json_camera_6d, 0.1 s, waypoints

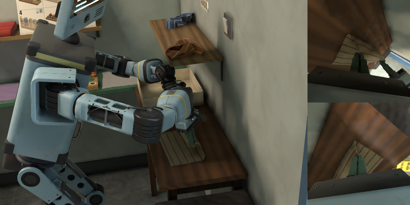R 155 156 1681, 22 86 45, -54 49 -68, 2. L 115 57 1877, 30 95 -11, 43 -24 -87, 3. Base. Camera 994, -8 -89 -45
{"right": {"position": [0.155, 0.156, 1.681], "rotation": [0.815, 0.090, -0.572, -0.535, 0.495, -0.685], "gripper": 0.002}, "left": {"position": [0.115, 0.057, 1.877], "rotation": [0.850, -0.218, 0.480, 0.430, -0.239, -0.870], "gripper": 0.003}, "base": [0.000, 0.000, 0.000]}

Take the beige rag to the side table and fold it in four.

{"right": {"position": [0.123, 0.173, 1.685], "rotation": [0.817, 0.107, -0.567, -0.542, 0.481, -0.690], "gripper": 0.001}, "left": {"position": [0.079, 0.075, 1.880], "rotation": [0.916, -0.239, 0.321, 0.285, -0.172, -0.943], "gripper": 0.007}, "base": [0.000, 0.000, 0.000]}
